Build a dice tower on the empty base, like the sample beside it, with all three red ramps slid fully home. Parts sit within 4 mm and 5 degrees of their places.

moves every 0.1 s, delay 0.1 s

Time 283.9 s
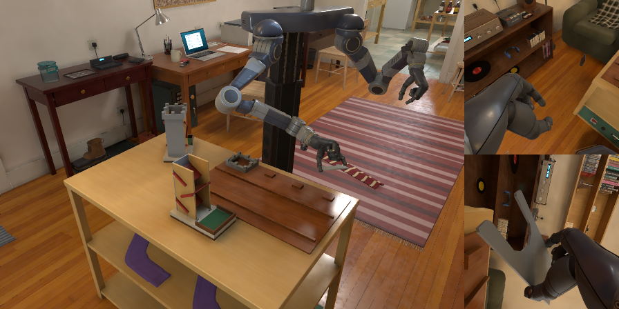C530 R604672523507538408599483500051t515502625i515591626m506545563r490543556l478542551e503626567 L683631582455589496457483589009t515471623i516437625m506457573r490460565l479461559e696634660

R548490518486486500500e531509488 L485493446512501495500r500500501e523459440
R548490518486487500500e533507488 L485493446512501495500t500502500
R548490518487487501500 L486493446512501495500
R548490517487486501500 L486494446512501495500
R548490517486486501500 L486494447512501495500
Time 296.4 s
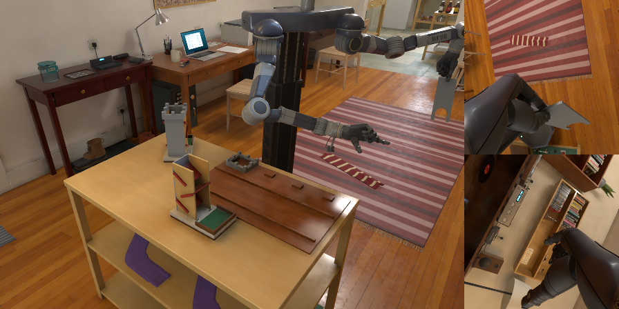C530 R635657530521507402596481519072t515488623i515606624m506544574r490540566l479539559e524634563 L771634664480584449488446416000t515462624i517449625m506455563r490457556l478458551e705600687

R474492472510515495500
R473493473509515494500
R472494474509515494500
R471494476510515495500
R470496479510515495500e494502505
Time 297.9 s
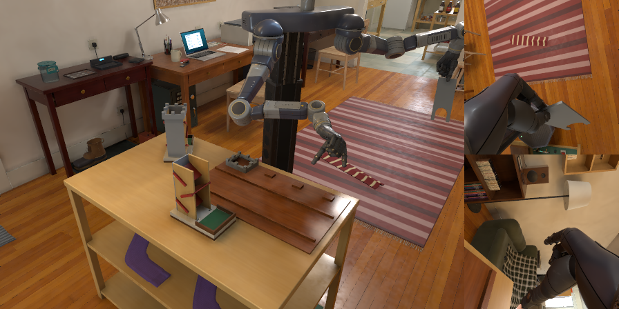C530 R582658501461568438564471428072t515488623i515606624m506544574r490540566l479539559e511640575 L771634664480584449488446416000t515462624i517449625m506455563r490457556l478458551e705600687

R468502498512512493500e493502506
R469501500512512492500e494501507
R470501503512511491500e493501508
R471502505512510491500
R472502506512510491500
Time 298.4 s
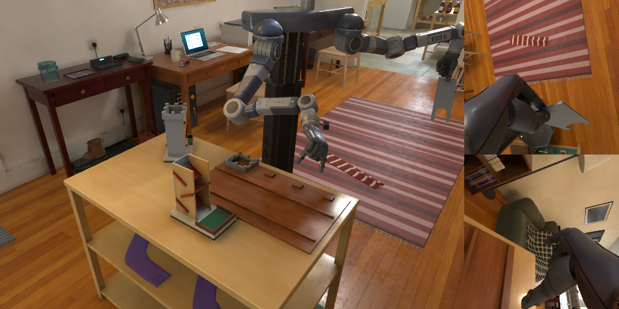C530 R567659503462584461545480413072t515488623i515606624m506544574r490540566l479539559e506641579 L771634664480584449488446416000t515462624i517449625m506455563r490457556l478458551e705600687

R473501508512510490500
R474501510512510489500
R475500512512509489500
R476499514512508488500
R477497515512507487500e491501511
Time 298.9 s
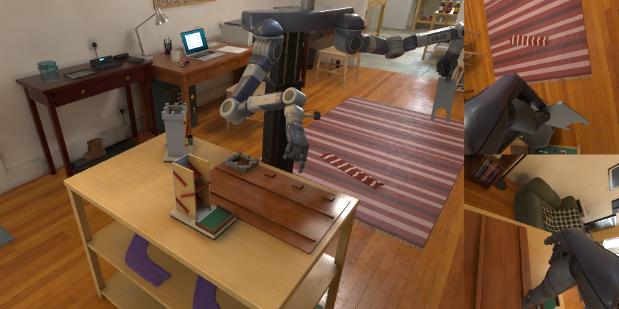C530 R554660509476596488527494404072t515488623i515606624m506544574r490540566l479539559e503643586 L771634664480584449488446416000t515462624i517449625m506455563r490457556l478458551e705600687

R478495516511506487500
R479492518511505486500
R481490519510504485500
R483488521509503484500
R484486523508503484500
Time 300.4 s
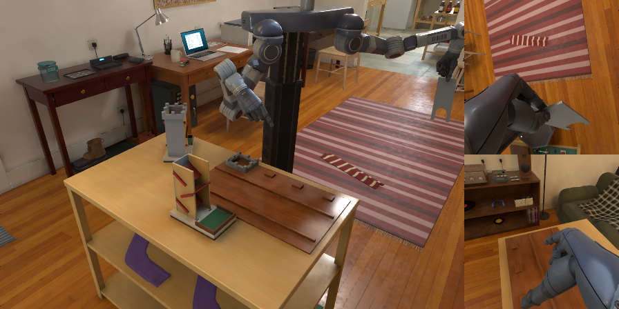C530 R534634548555582515527500404072t515488623i515606624m506544574r490540566l479539559e503652613 L771634664480584449488446416000t515462624i517449625m506455563r490457556l478458551e705600687

hold
R499500500
hold
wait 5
B500500498
B500500494
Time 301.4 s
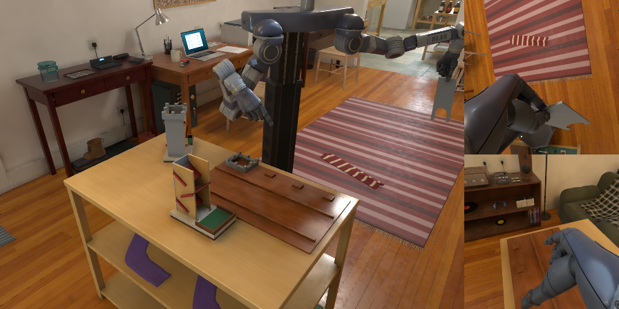C530 R534634548555582516528500404072t515488623i515606624m506544574r490540566l479539559e503652613 L771634664480584449488447416000t515462624i517449625m506455563r490457556l478458551e705600687

B500501488
B500501483
B500501478
B500502473
B500502467
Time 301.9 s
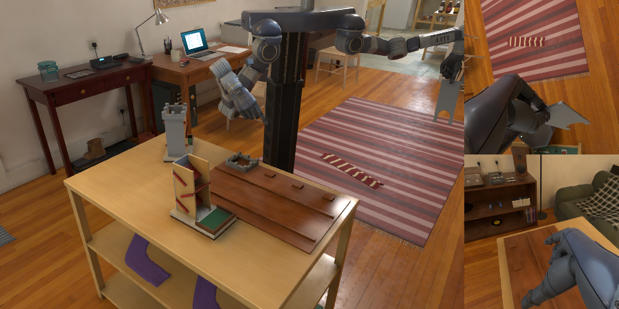C530 R528634551556582512522500402072t515488623i515606624m506544574r490540566l479539559e500652619 L771634653477584451483446417000t515462624i517449625m506455563r490457556l478458551e707600678

Lt508473487i505525487 B500502463
B500503458
B500503454
B500503449
B500503445
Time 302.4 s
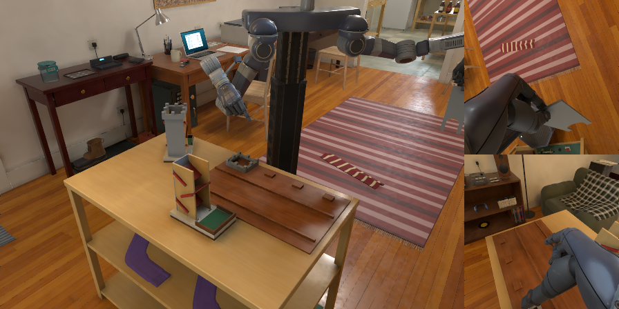C530 R514634561557582504506500400072t515488623i515606624m506544574r490540566l479539559e496652634 L769634623470584455470446421000t516462624i517449625m506455563r490457556l478458551e711600658

B500504441
B500504437
B500504434
B500504431
B500505428
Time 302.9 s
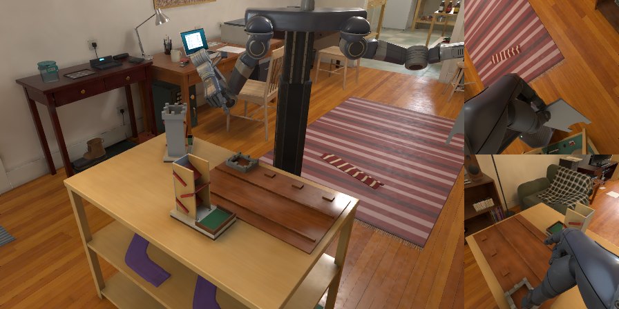C530 R495634580556582490482500402072t515488623i515606624m506544574r490540566l479539559e495652655 L758634580460584463452446430000t516462624i517449625m506455563r490457556l478458551e709600627

B500505424
B500505422
B500505421
B500505419
B500505417
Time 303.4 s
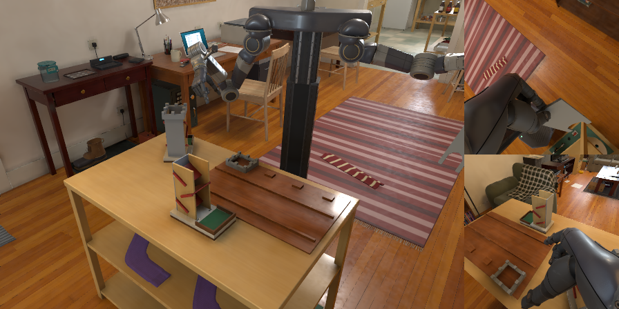C530 R479634610551582474454500411072t515488623i515606624m506544574r490540566l479539559e501652682 L731634533451584477434447447000t516462624i517449625m506455563r490457556l478458551e697600591

B500505416
B500505415
B501505414
B501505414
B500506415
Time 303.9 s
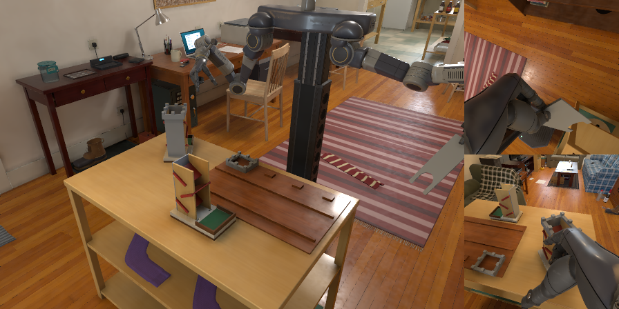C530 R472634646540582459428500430072t515488623i515606624m506544574r490540566l479539559e516652707 L686634492446584494420446471000t516462624i517449625m506455563r490457556l478458551e672600558

B500506415
B500505416
B500505417
B500505419
B500505420
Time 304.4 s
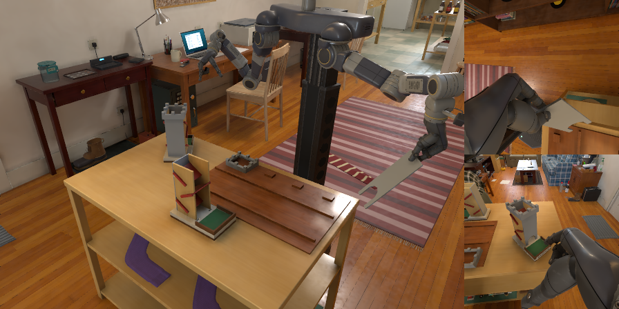C530 R477634682525582448410500457072t515488623i515606624m506544574r490540566l479539559e538652725 L631634468447584511416447498000t516462624i517449625m506455563r490457556l478458551e639600535

Lt505473488i505526487 B500505422
B500505424
B500504427
B500504431
B500504434
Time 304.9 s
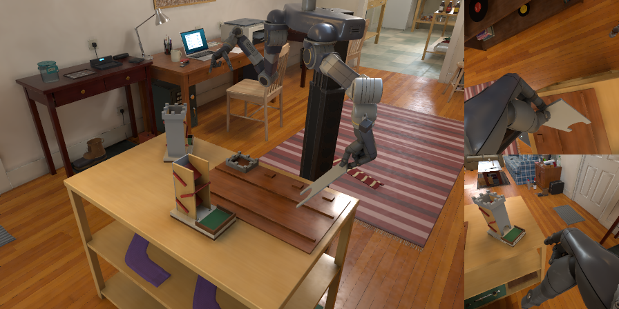C530 R492634714508582443401500487072t515488623i515606624m506544574r490540566l479539559e562652735 L572634463453584527419447525000t516461624i517449626m506455563r490457556l478458551e605600524

B500504437
B500504441
B500504445
B500503449
B500503453
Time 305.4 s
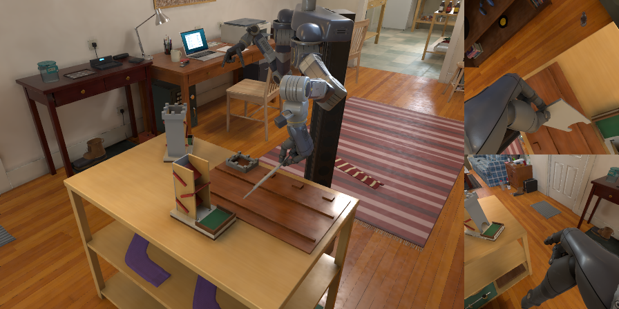C530 R507634731496582443400500507072t515488623i515606624m506544574r490540566l479539559e581652738 L535634469459584536426447540000t516461624i517449626m506455563r490457556l478458551e577600523

B500502458
B500502462
B500502467
B500502472
B500502478
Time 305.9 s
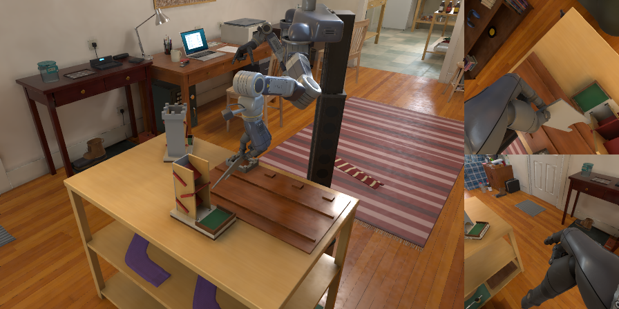C530 R521634742487582444403500523072t515488623i515606624m506544574r490540566l479539559e593652738 L507634479465584542433447552000t516461624i517449626m506455563r490457556l478458551e560600525

B500501483
B500501488
B500500493
hold
hold
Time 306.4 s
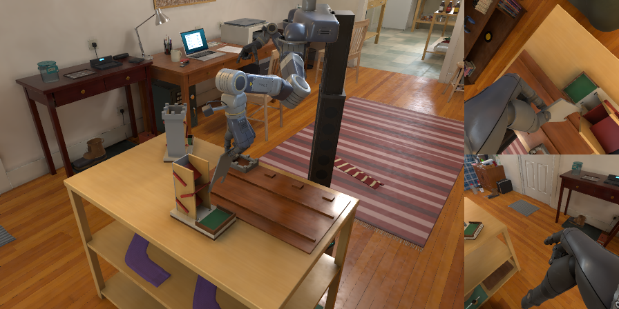C530 R525634745485582445404500527072t515488623i515606624m506544574r490540566l479539559e597652738 L501634482467584543435447554000t516462624i517449625m506455563r490457556l478458551e555600526

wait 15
Lt504473487
hold
hold
hold
hold
hold
hold
hold
hold
hold
hold
L509506489500498504500
L518515476500496507500
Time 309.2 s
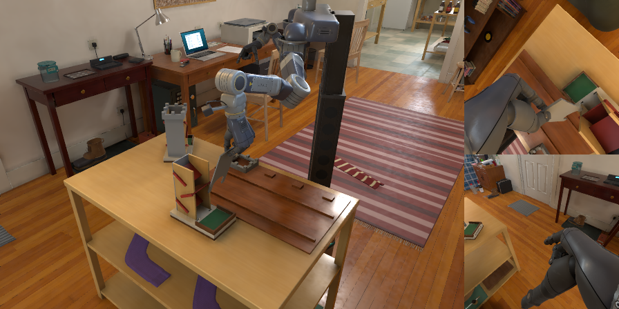C530 R525634745485582445404500527072t515488623i515606624m506544574r490540566l479539559e597652738 L501635482467584543435446554000t516462624i517449625m506455563r490457556l478458551e556600526

L524521466501495509500
L524524464501495510500
L518526471500495510500
L509526481500495508500
L498522495
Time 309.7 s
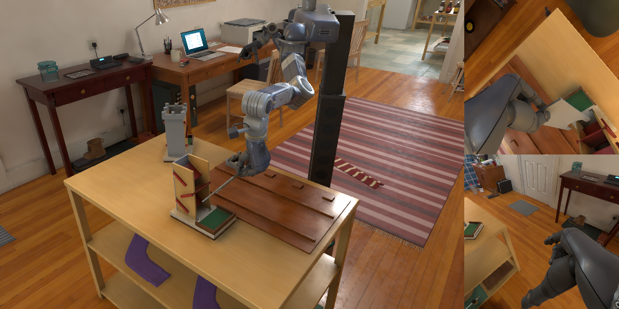C530 R525634744485582445404500527072t515488623i515606624m506544574r490540566l479539559e597652738 L511647465449576541441435548000t516461624i517449626m506455563r490457556l478458551e558602526

L490516506499499501500
L492509507
hold
hold
hold
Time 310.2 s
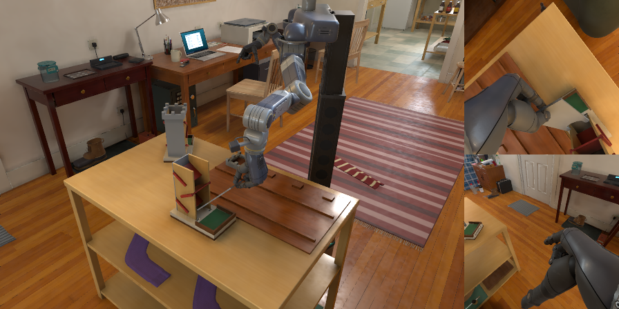C530 R525634745485582445404500527072t515488623i515606624m506544574r490540566l479539559e597652738 L508654466447575539441434547000t516461624i517449626m506455563r490457556l478458551e557606527

hold
hold
L500498501
Lt503474488i505527486
hold
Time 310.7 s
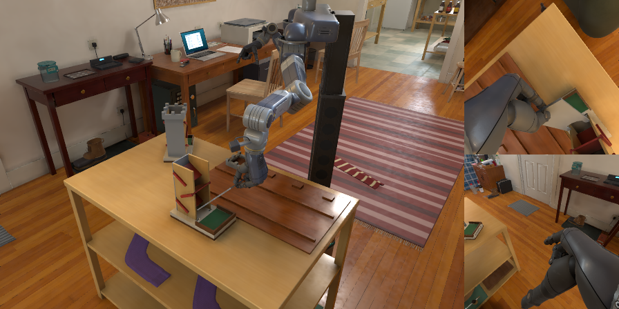C530 R525634745485582445404500527072t515488623i515606624m506544574r490540566l479539559e597652738 L507653466447575539441434547000t516461624i517449626m506455563r490457556l478458551e557605527

hold
hold
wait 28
Lt505474488
hold
hold
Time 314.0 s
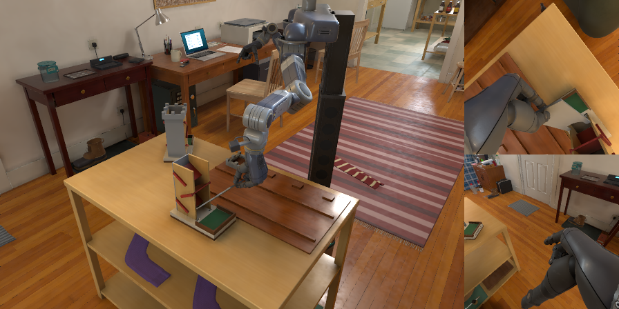C530 R525634745485582445404500527072t515488623i515606624m506544574r490540566l479539559e597652738 L507653466447575539441434547000t515461624i517449626m506455563r490457556l478458551e557605527

hold
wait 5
L497499505499498497500
L493500508497496494500
L491501509496496492500
L491501509497496492500
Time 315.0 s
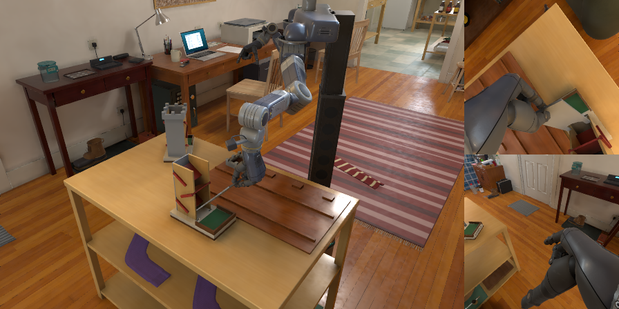C530 R525634744485582445404500527072t515488623i515606624m506544574r490540566l479539559e597652738 L505654468450579535436439546000t515461624i517449626m506455563r490457556l478458551e556607528

L492501509497496493500
L494503507498497494500
L496506505499498496500
L499508503e499501500
L501506501
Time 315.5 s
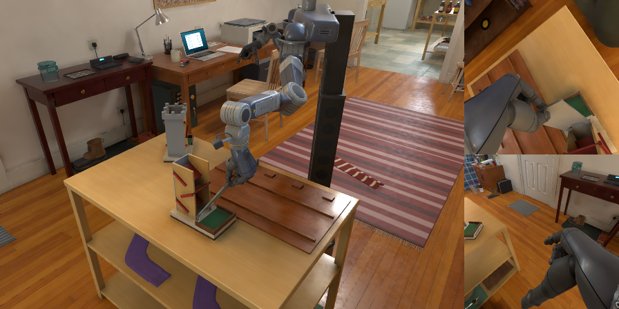C530 R525634745485582445404500527072t515488623i515606624m506544574r490540566l479539559e597652738 L502657471458586530427449545000t515461624i517449626m506455563r490457556l478458551e553608528

hold
hold
hold
hold
hold
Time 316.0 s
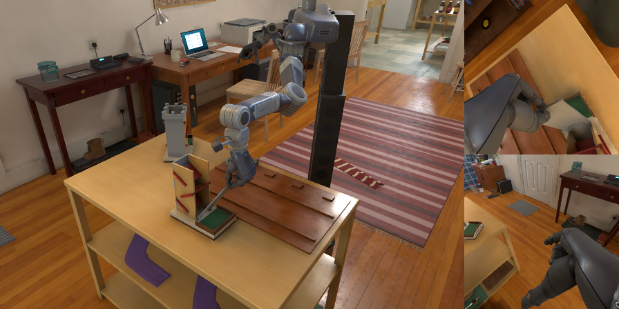C530 R525634745485582445404500527072t515488623i515606624m506544574r490540566l479539559e597652738 L502658471458586530427448545000t515461624i517449626m506455563r490457556l478458551e553608528

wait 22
L501500501499500499500
L500501501
L499501502
L500501502
L500500502499500499500
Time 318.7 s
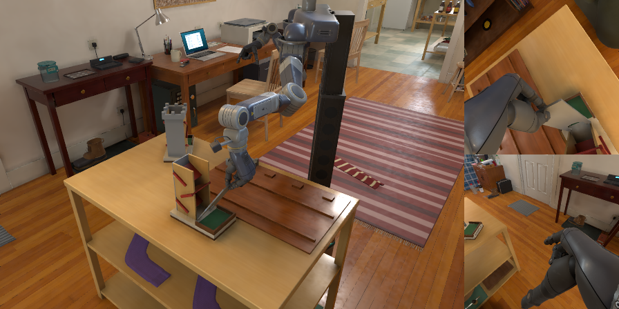C530 R525634745485582445404500527072t515488623i515606624m506544574r490540566l479539559e597652738 L501659471459586529426450545000t515461624i517449626m506455563r490457556l478458551e553609529

L501499501498500498500
L501499501498500498500
L501499501497500497500
L499497502495500494500
L497496503494500492500
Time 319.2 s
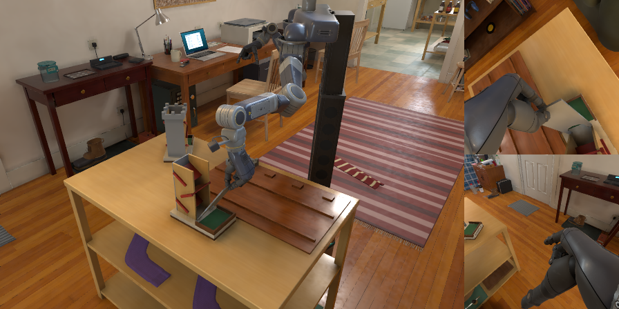C530 R525634745485582445404500527072t515488623i515606624m506544574r490540566l479539559e597652738 L501659471463590525424455547000t515461624i517449626m506455563r490457556l478458551e552609529

L495494505493500491500
L492493508493500491500
L489491511493500491500
L487490512492500490500
L485490513492500490500
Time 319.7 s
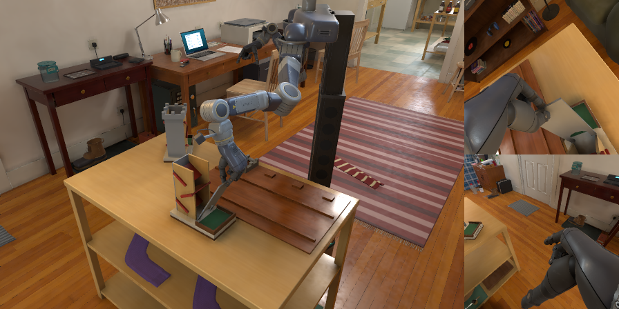C530 R525634745485582445404500527072t515488623i515606624m506544574r490540566l479539559e597652738 L497656475479597513418475552000t515461624i517449626m506455563r490457556l478458551e546608530

L484491513493500490500
L483493514493500490500
L482493516493500491500
L481495517494500493500
L482497516496500495500
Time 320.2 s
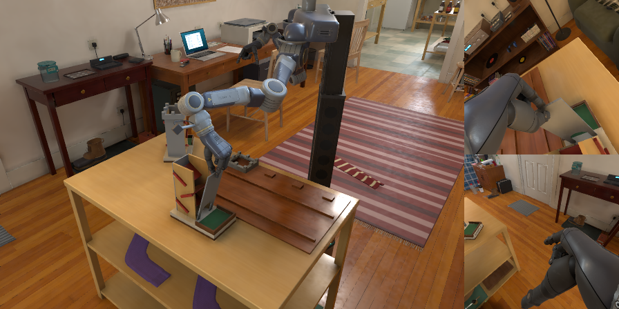C530 R525634745485582445404500527072t515488623i515606624m506544574r490540566l479539559e597652738 L487652482497600500415498553000t515461624i517449626m506455563r490457556l478458551e533605534

L489498510
hold
hold
hold
hold
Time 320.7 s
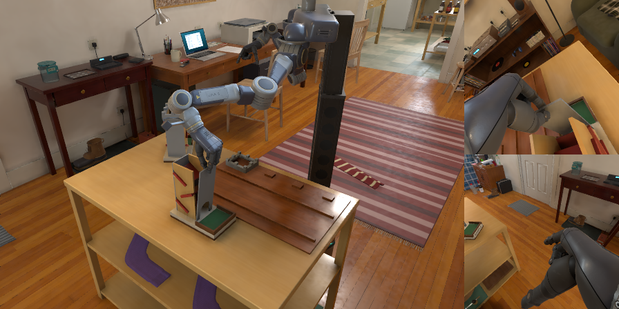C530 R525634745485582445404500527072t515488623i515606624m506544574r490540566l479539559e597652738 L483652485501600497415502553000t515461624i517449626m506455563r490457556l478458551e530605536

hold
hold
hold
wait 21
L496501504499500499500e493496503
L492503507497500497500
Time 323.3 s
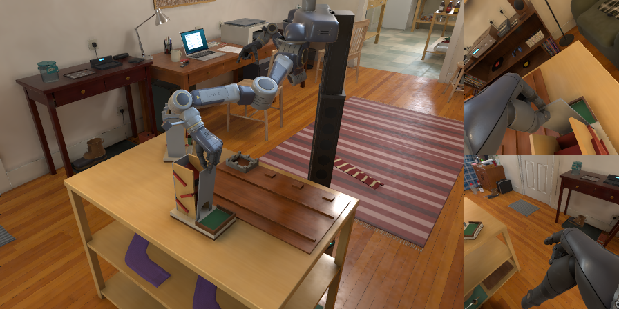C530 R525634745485582445404500527072t515488623i515606624m506544574r490540566l479539559e597652738 L483652485501600497415502553000t515461624i517449626m506455563r490457556l478458551e529604536

L491503508497500497500
L492503507498500497500
L494502506498500497500
L496501505498500498500t504480492i504521490
L499501503499500499500t501493498i501507498
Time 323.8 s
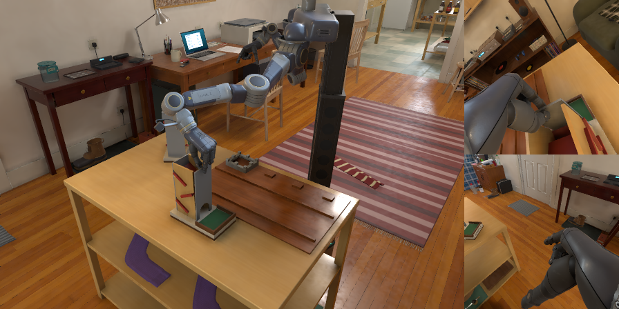C530 R525634745485582445404500527072t515488623i515606624m506544574r490540566l479539559e597652737 L478654488507599493416510553000t515461624i517449626m506455563r490457556l478458551e522604540

Lt500501500i500499500
L501501501t500502500i500498500
Lt500503500i500498500
Lt500504500i500497500
Lt500508500i499490499m500501505r500502504l500501501
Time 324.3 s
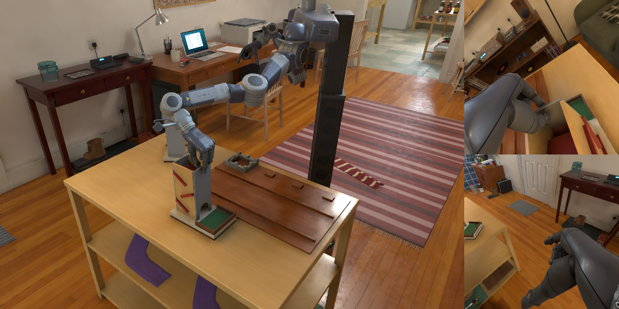C530 R525634745485582445404500527072t515488623i515606624m506544574r490540566l479539559e597652737 L478654488507599492416510553000t515464624i517446626m506455563r490457556l478458551e522604540

Lt500506500m500501504r500501503l501502505
Lt500502500i499494500m500501508r500502507l500501504
Lm500500505r500501504l500501503
L501496500m500499504r500500503l500500502
L501484500m500500502r500500502
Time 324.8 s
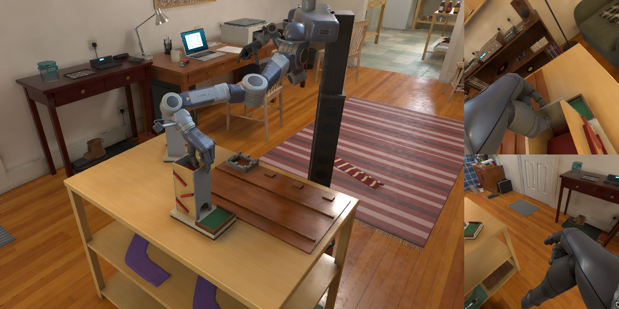C530 R525634745485582445404500527072t515488623i515606624m506544574r490540566l479539559e597652737 L478654489507599492416510553008t515470624i516436626m506457571r490459562l478460556e522604540

L501471501m500500502r500500502l501500502
L501467501m500500502r500500502
L502472500m500500502r500500502l500500502
L502483500r500501501l500500502
Lr500501501
